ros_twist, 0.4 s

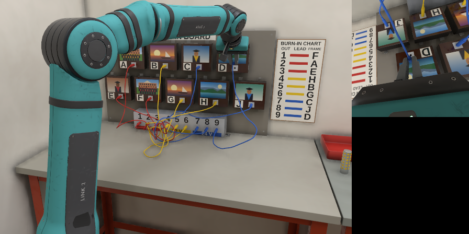R 834 -166 1129, 73 11 -68, -14 99 0, 10. Camera -325 -465 1277, 86 41 -30, 43 -90 -1

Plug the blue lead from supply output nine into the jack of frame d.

twist: {linear: {x: 0.023, y: 0.001, z: -0.046}, angular: {x: 0.00, y: 0.00, z: 0.00}}
gripper: {position: 0.000}
